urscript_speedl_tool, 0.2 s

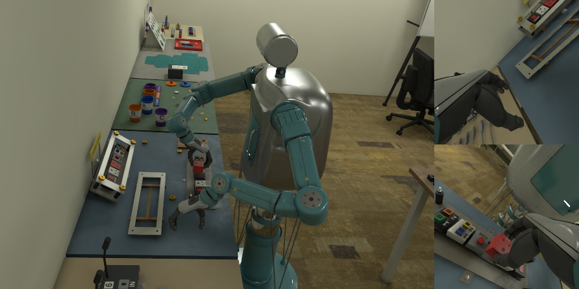R 4 919 1450, 0 100 0, 100 0 -4, 39, tips 15 19 124, 23 73 125, 6 72 125. L -17 901 1022, 0 100 0, 100 0 6, 73, tips 15 -3 124, 21 -91 126, 4 -91 125. Base. Camera 1023, 4 49 87, 100 -9 0

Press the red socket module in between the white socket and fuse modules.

speedl(in_tool([-0.030, 0.040, 0.076, -0.03, 0.01, -0.39]), a=5) # right
rq_move(191) # right
set_thumb([0.000, 0.000, 0.000]) # right
set_index([0.000, 0.000, 0.000]) # right
set_middle([0.000, 0.000, 0.000]) # right
speedl(in_tool([0.000, 0.000, 0.000, 0.00, 0.00, 0.00]), a=5) # left
rq_move(62) # left
set_thumb([0.000, 0.000, 0.000]) # left
set_index([0.000, 0.000, 0.000]) # left
set_middle([0.000, 0.000, 0.000]) # left
set_base([0.000, 0.000, 0.00])
